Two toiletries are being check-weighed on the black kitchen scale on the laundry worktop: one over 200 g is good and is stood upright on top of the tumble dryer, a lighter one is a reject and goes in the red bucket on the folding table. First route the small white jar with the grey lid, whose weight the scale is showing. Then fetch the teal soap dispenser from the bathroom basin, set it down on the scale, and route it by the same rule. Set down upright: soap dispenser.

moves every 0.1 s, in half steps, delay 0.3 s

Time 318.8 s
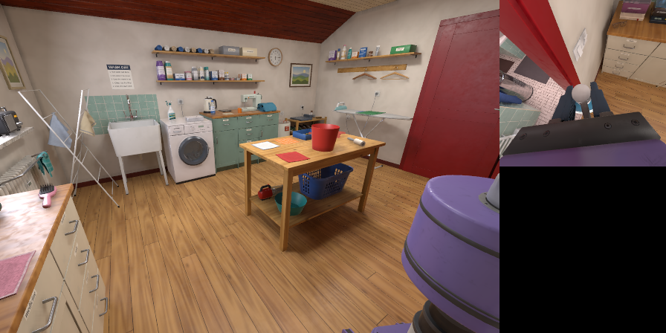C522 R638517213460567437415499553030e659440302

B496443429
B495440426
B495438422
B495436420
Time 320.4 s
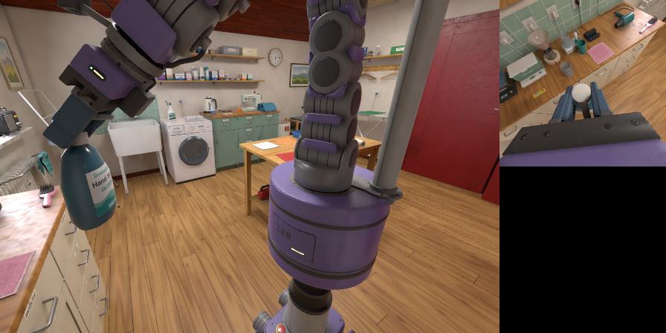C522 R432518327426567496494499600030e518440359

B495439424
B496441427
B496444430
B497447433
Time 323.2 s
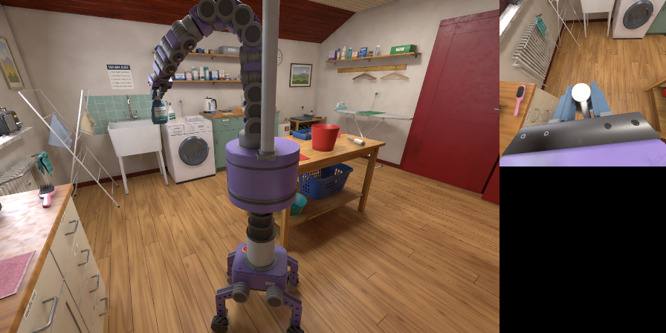C522 R380518529448567553571499571030e463440491

B552479461
B556478458
B559477456
B561476455
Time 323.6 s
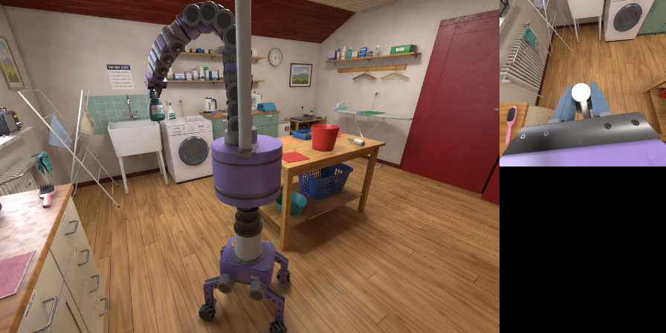C522 R367518555454567558578499563030e446440507

B563474453
B564473451
B566473450
B568473449
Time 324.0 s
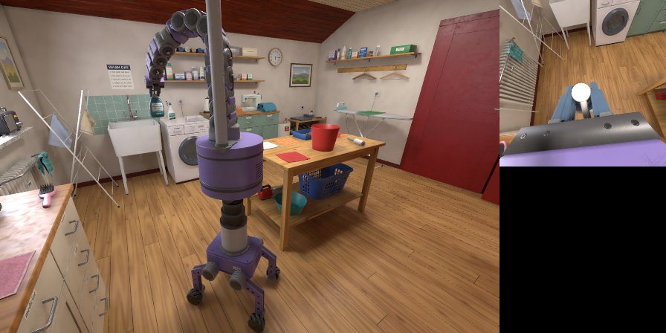C522 R354518588462567564585499552030e427440530

B569472448
B569472448
B569472448
B569471448
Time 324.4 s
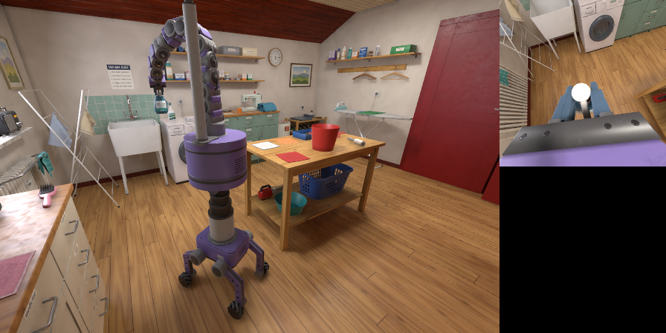C522 R345518628472567569592499538030e409440559

B568472449
B568472449
B566473450
B565474451
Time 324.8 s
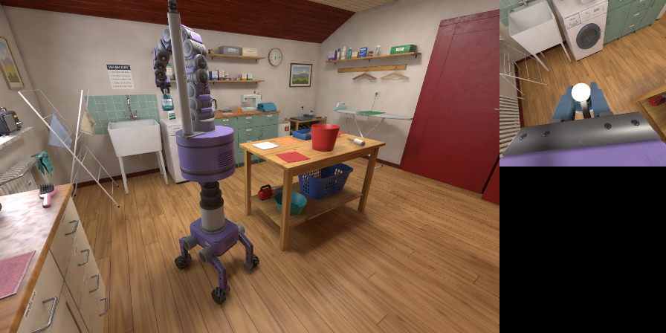C522 R343518670483567573597499523030e395440592

B563475453
B561476455
B557477457
B554478459
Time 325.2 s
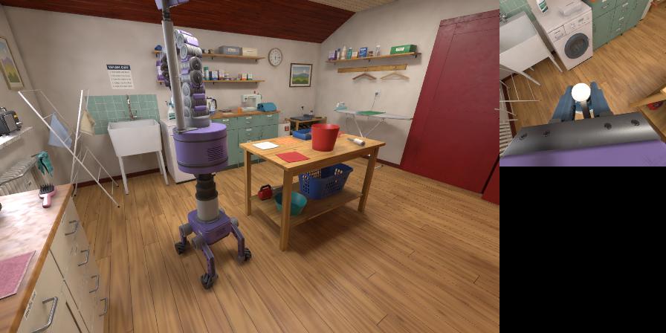C522 R347518711494567574600499508030e386440626

B552479461
B549480463
B545482466
B541484470
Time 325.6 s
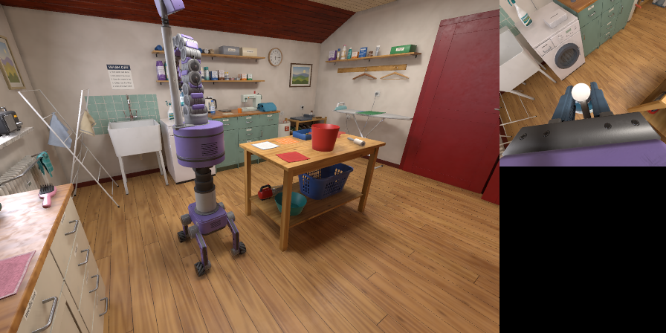C522 R355518744504567574600499495030e383440655

B537486473
B532488476
B528490479
B523492482
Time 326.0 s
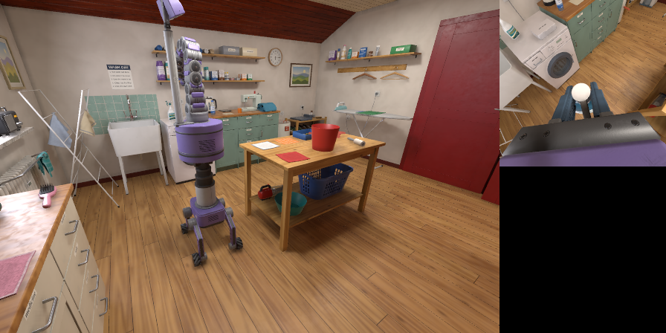C522 R363518767511567574599499487030e383440679

B518493486
B513495490
B509497494
hold
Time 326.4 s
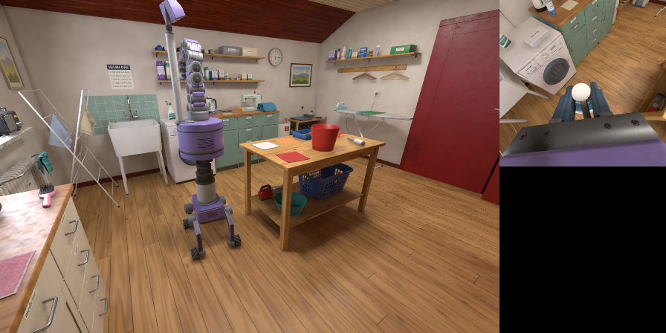C522 R371518784516567573598499480030e384440694

hold
hold
hold
hold
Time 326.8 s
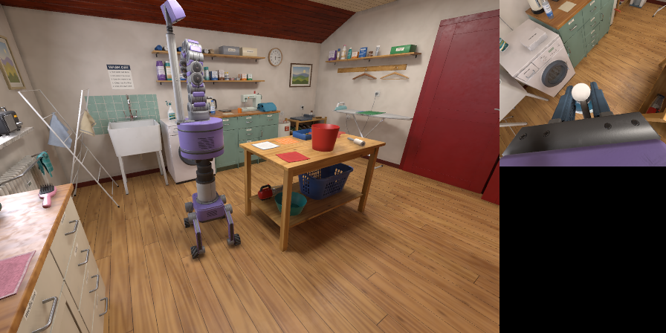C522 R373518788517567573598499478030e385440699

hold
hold
B501500500
B506500499
B514499497
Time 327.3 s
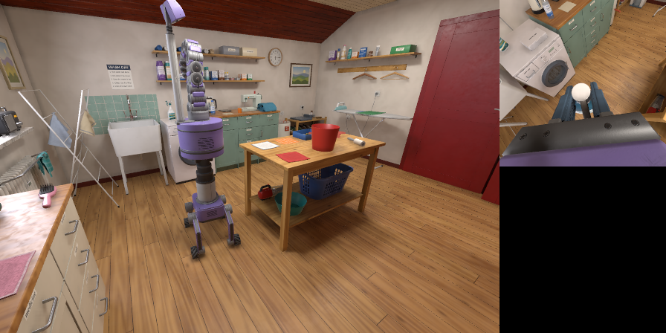C522 R373518787517567573598499478030e385440699

B521498495
B528498493
B535497492
B542497491
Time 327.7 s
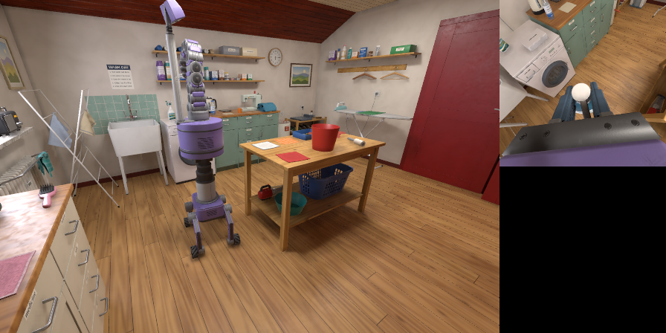C522 R372517790517567573597499478030e384440701

B548497489
B554496488
B558495487
B562495486
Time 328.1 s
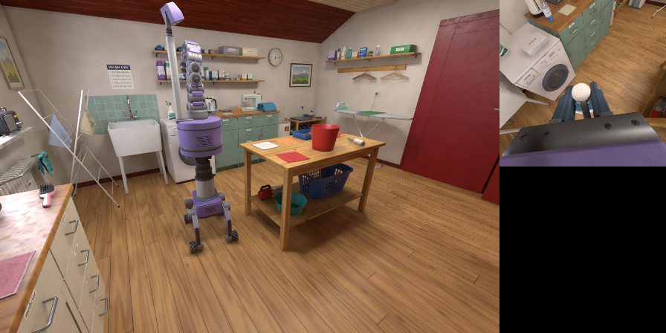C522 R371517804519567572597499475030e381441716

B566495485
B569495484
B570494484
B571494484
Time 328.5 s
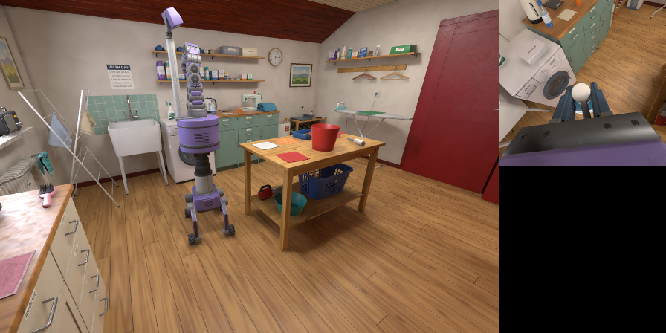C522 R369518829522567571596499472030e375440740

B572494484
B571494484
B570494484
B568495485
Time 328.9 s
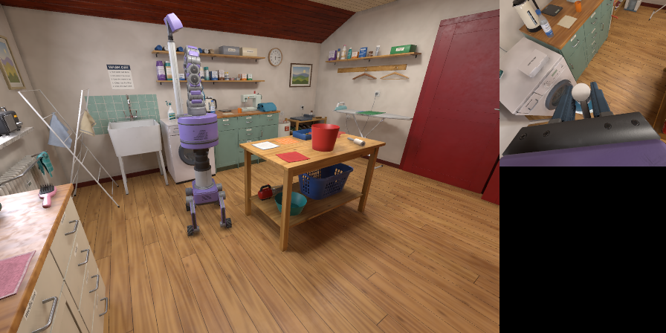C522 R367518860525567570594499467030e370440770

B565495485
B561495486
B557495487
B552496488
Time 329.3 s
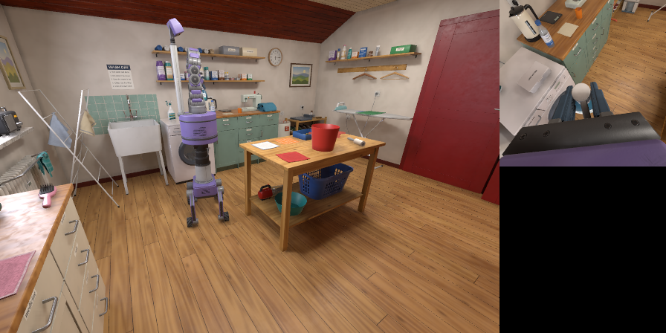C522 R368518891528567569593499463030e366440801

B546497489
B540497491
B534497493
B527498494
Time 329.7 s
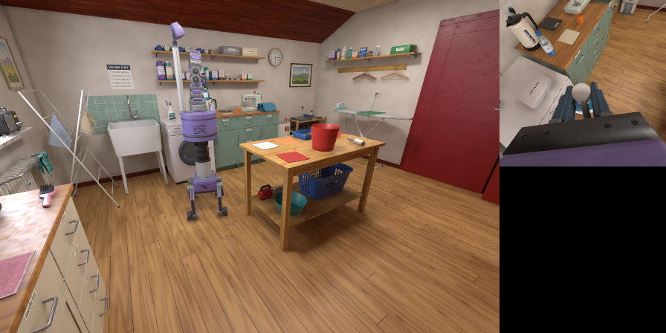C522 R370518916531567568591499459030e364440826

B520499495
B512499497
hold
B503497501
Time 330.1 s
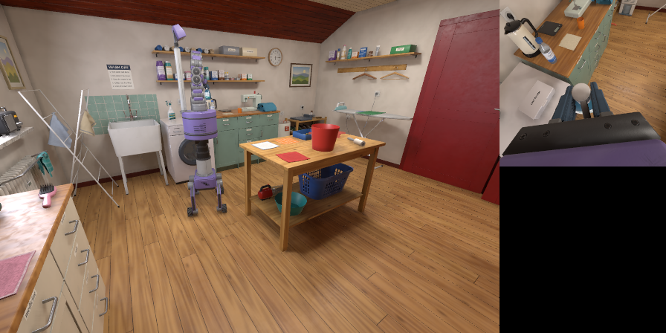C522 R371518931533567567590499457030e363440841

B506493504
B511487506
B516482508
B521476510
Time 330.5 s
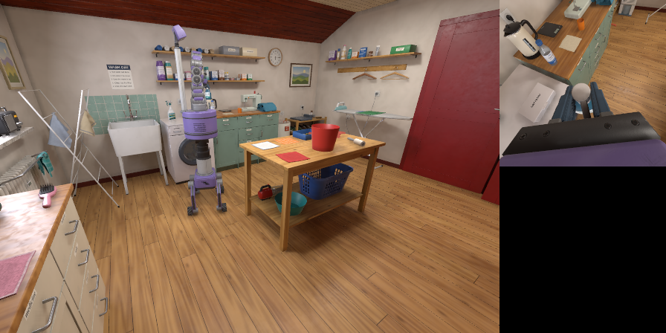C522 R371517934533567567590499456030e363440845

B526471513
B530467515
B534464517
B537461518
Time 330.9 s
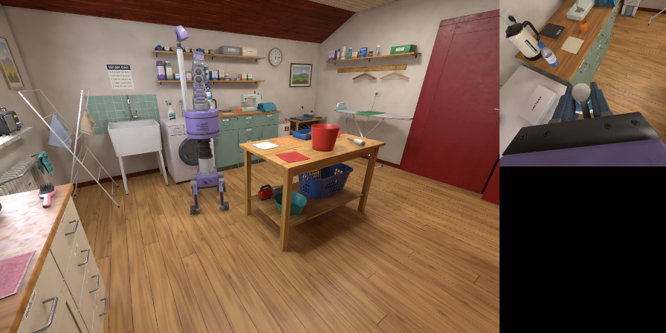C522 R374517942532567568591499458030e369440853

B540458520
B543454521
B545451522
B547449523
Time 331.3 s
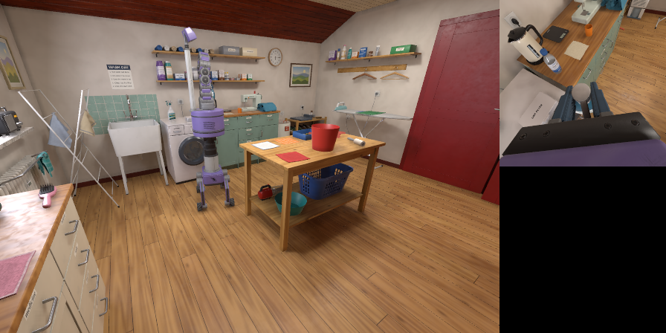C522 R379518959528567569593499463030e378440870

B548448524
B549448524
B549448525
B549447525
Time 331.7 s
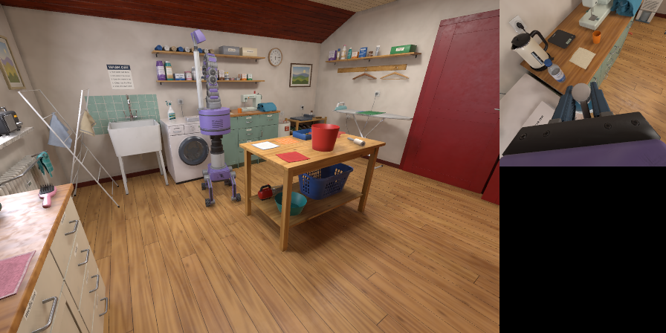C522 R385518982523567571595499469030e390440893

B549448524
B547449523
B545451522
B543453521
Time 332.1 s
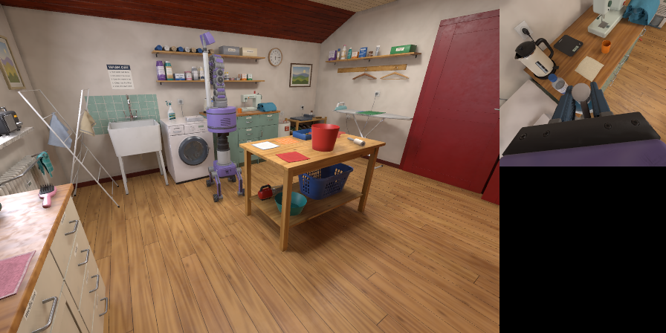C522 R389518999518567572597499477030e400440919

B541456520
B538460519
B534463517
B530467515
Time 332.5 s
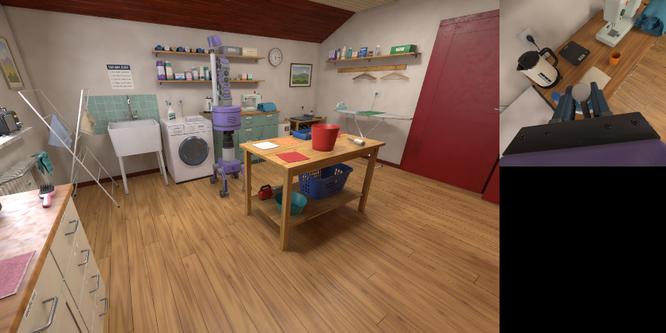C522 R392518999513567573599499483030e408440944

B526472513
B522476511
B518481509
B513486507
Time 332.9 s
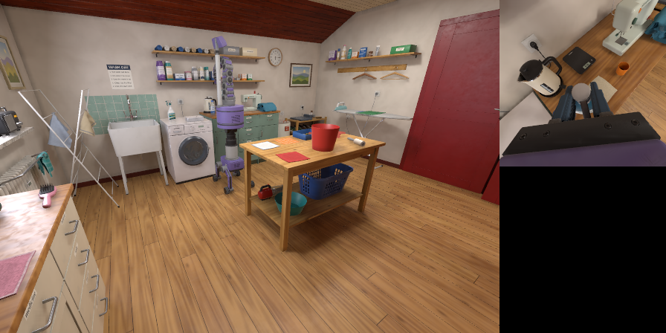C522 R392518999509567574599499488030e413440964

B508491504
hold
hold
hold
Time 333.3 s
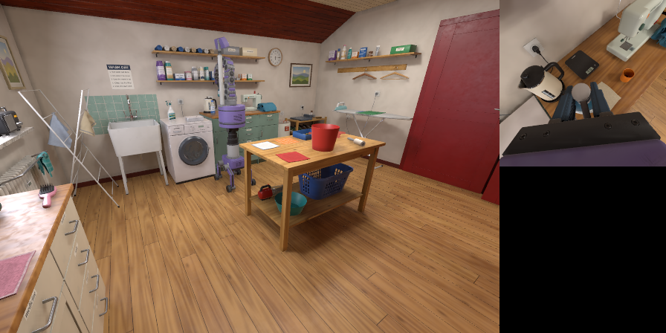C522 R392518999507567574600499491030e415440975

hold
hold
hold
hold
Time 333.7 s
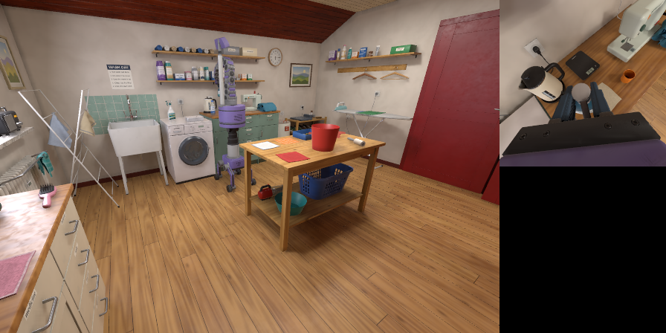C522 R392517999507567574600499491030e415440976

hold
R505508519
R509522541
R511534564
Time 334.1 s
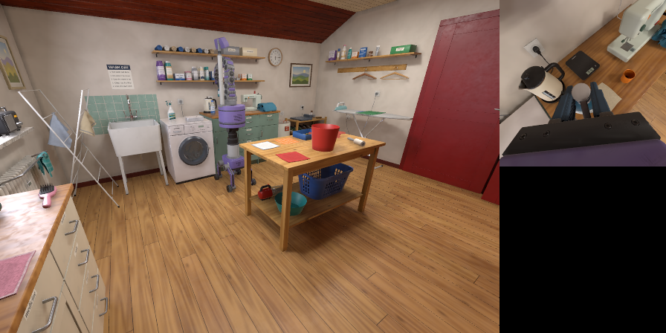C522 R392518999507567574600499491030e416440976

R515538574
R515546582
R516550588500500500500
R518550589
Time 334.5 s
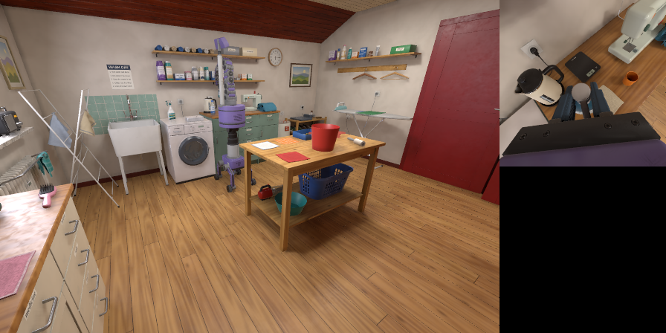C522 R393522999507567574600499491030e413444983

R516548590
R515550586
R514548589503500501500
R511546588
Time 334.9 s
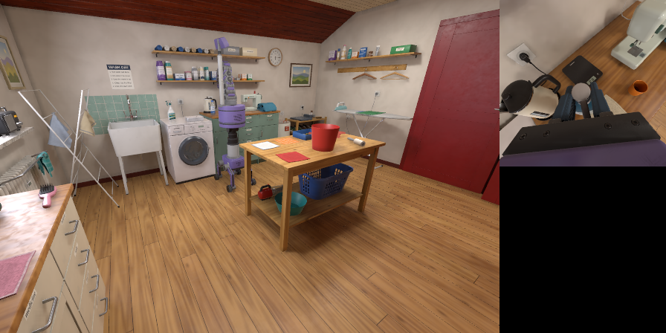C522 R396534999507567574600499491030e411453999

R507544589
R501544589
R494542594
R492544593
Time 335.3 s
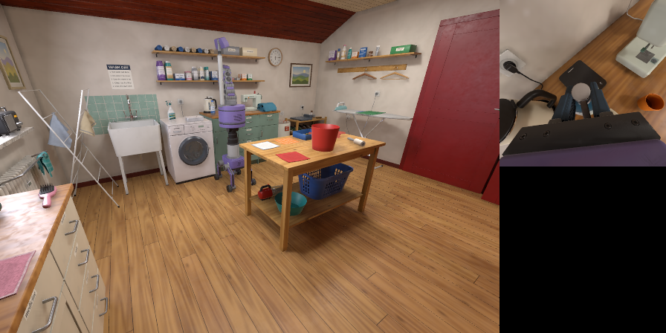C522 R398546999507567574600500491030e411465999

R491542591
R492542582
R493544567
R493546545
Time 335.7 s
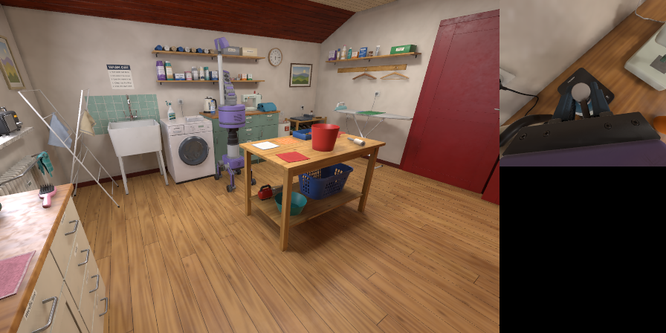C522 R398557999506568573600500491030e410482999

R493546526
R495536515
R496528506
R496508501
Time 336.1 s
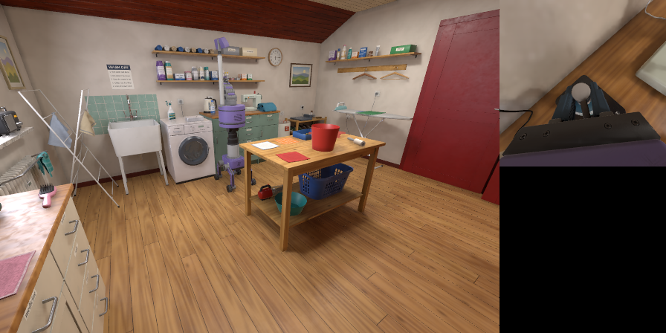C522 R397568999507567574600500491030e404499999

R499498498
hold
hold
hold
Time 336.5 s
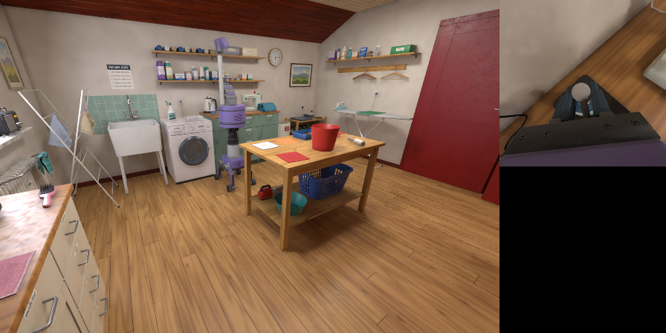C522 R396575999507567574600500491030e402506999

R500498496
R500504496
R500506496
R500506494
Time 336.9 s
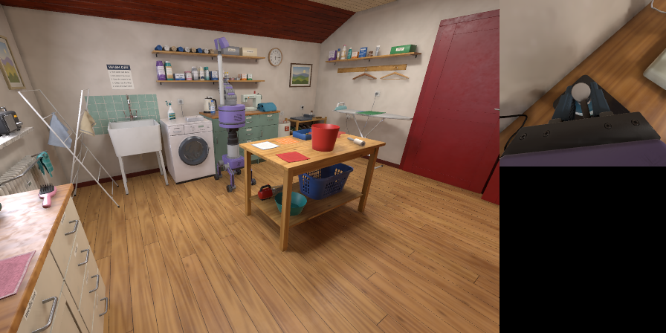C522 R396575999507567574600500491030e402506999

R500506494
R499494496
R499494498
hold
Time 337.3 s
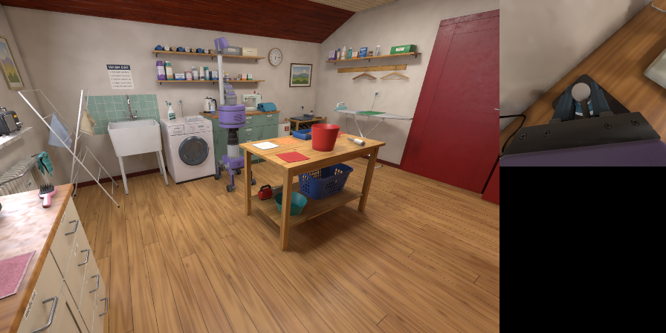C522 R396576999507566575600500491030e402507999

hold
hold
hold
R500496496500500500540
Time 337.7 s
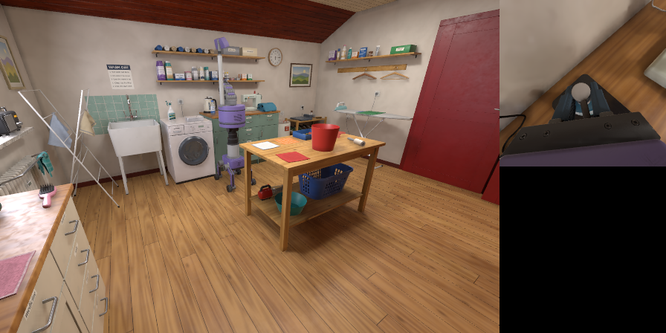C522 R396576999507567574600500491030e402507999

R500496496500502500540
R500498496500502500540
hold
hold
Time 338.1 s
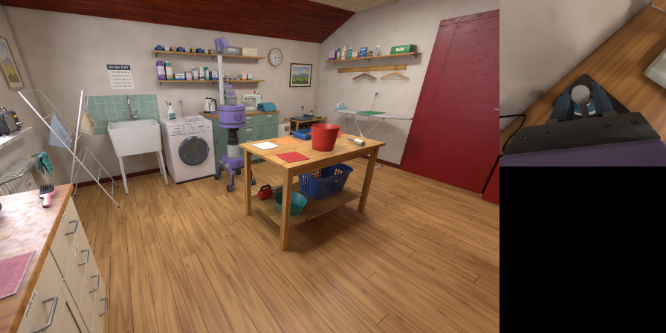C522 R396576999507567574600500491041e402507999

hold
hold
hold
R502494493
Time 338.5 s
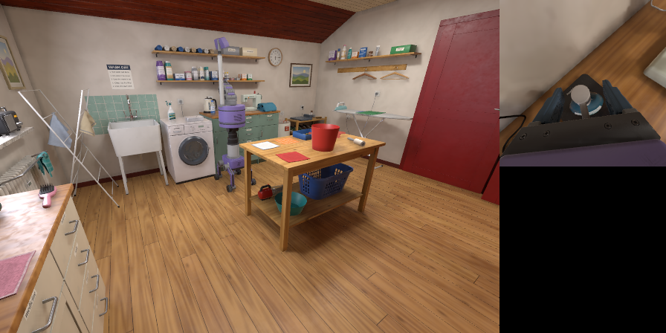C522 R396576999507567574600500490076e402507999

R505490479
R508482463
R510474445
R510472434
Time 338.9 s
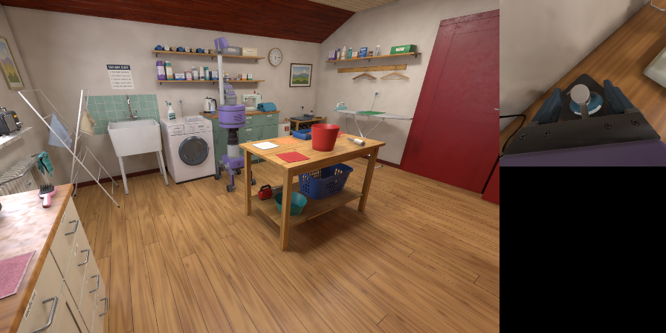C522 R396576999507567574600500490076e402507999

R507474433e522466456
R507474438500500500500e526472456
R506480449
R507484461
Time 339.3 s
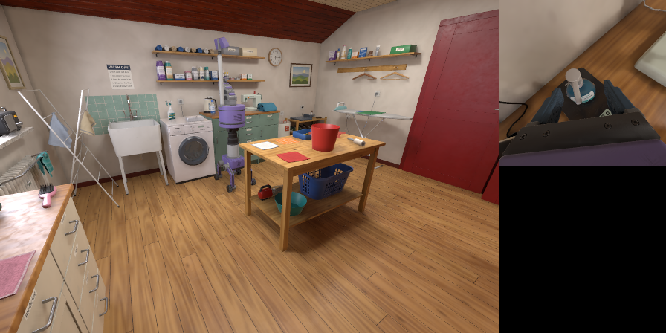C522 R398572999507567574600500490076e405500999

R506488481
R505496492
hold
R501496497
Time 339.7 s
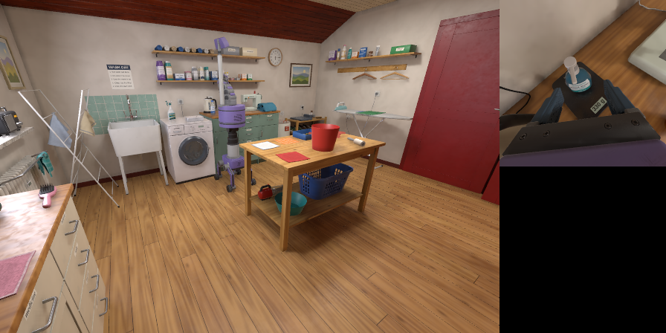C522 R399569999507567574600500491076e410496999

hold
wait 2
R502494499
hold
hold
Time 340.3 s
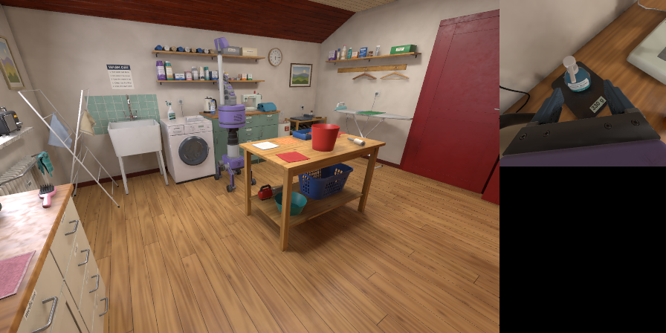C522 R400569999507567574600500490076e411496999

R502498499
R500502517
R497510537
R494520553
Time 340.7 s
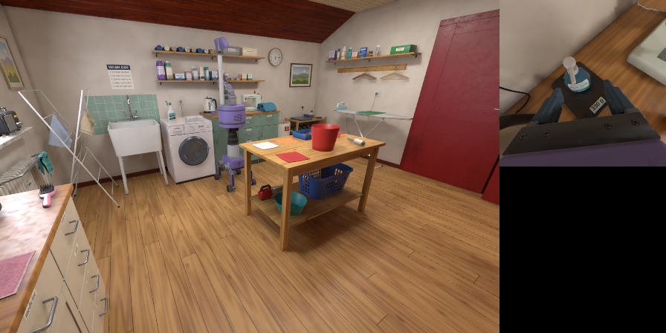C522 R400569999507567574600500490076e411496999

R491520563500498500484
R492518558
R491518550
R491510538
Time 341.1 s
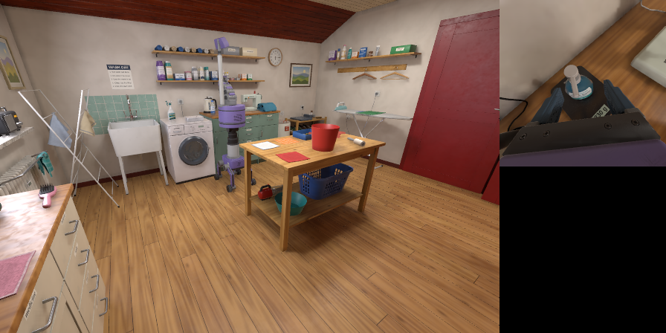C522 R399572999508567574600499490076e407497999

R493506526
R496498512
hold
hold
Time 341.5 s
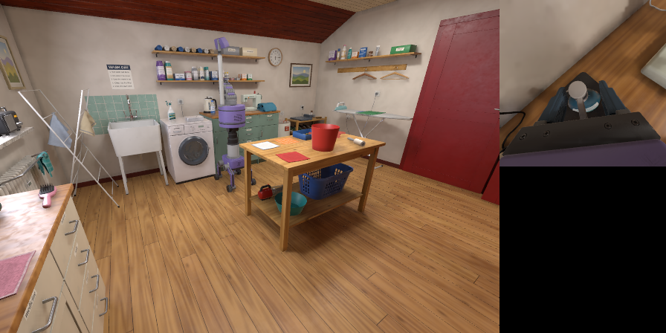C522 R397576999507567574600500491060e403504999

R501496497503500501460
R501498497501500502460
R500496496500500500460
R499496496500500500464
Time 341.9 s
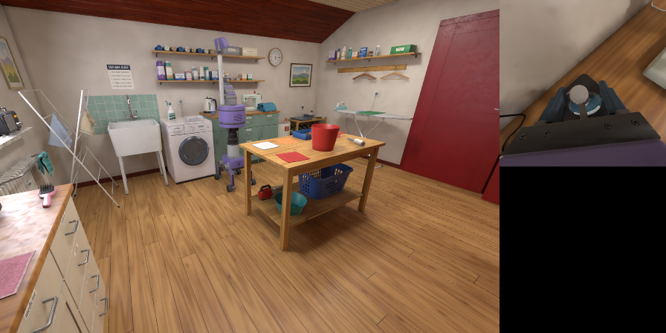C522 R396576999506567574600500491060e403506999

R499496496
R501496497
hold
hold
